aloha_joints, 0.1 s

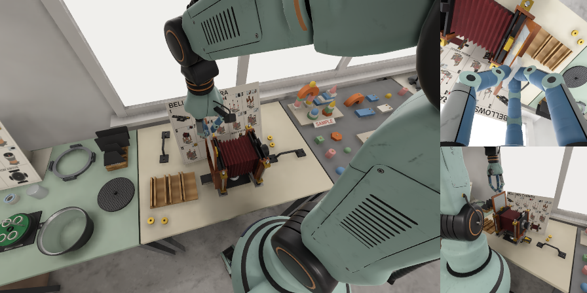R joints -11 -4 118 -4 62 -64, 347 55 365, -1 -5 -100, 23 97 -5, 2, tips 0 -13 147, 6 5 145, -4 4 145. Torso joints 310. Base. Camera 33 177 771, 50 -26 -83, -46 -89 0
[-0.196, -0.064, 2.057, -0.072, 1.079, -1.113, 0.01, 0.000, -0.013, 0.147, 0.006, 0.005, 0.145, -0.004, 0.004, 0.145, 0.310, 0.000, 0.000, 0.000]

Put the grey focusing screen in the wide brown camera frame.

[-0.199, -0.061, 2.073, -0.080, 1.054, -1.105, 0.01, 0.000, 0.003, 0.138, -0.009, -0.005, 0.134, 0.011, -0.007, 0.134, 0.310, 0.000, 0.000, 0.000]
